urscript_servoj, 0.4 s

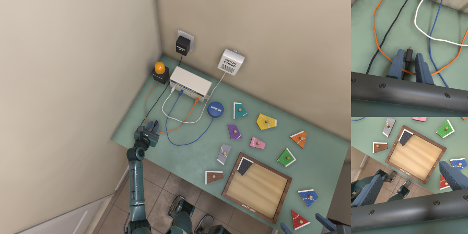R joints 65 46 -52 139 -103 95 36, 347 -101 335, 28 33 -90, 75 -67 -1, 110. L joints -17 12 41 92 53 -42 137, 367 538 30, 78 18 -59, 22 -97 0, 23. Torso joints 483. Base. Camera 260 324 1044, 19 14 -97, 57 -82 -1
servoj([1.1321, 0.7993, -0.9110, 2.4325, -1.7989, 1.6522, 0.6289]) # right
rq_move(0) # right
servoj([-0.2923, 0.2058, 0.7226, 1.6137, 0.9218, -0.7313, 2.3997]) # left
rq_move(202) # left
set_torso([0.483])
set_base([0.000, 0.000, 0.0000])

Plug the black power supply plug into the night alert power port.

servoj([1.1327, 0.7971, -0.9124, 2.4302, -1.7999, 1.6529, 0.6287]) # right
servoj([-0.2537, 0.2105, 0.7044, 1.5352, 0.9283, -0.6911, 2.3636]) # left
set_base([0.000, 0.000, -0.0001])
